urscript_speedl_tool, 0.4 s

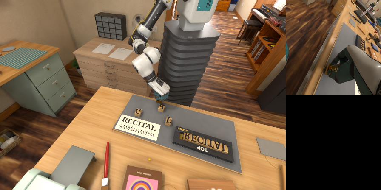R 105 515 496, 0 100 0, 94 0 -35, 3, tips 15 33 124, 16 59 125, 7 44 71, -10 40 63, -21 39 57. Base. Camera 559, 2 70 71, 100 -2 0

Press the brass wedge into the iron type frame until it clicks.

speedl(in_tool([-0.040, 0.035, -0.086, 0.02, 0.01, 0.33]), a=5)
rq_move(255)
set_thumb([0.000, 0.004, 0.000])
set_index([0.000, -0.006, 0.000])
set_middle([0.000, 0.000, -0.010])
set_ring([0.000, 0.000, -0.006])
set_little([0.000, 0.004, -0.006])
set_base([0.000, 0.000, 0.000])
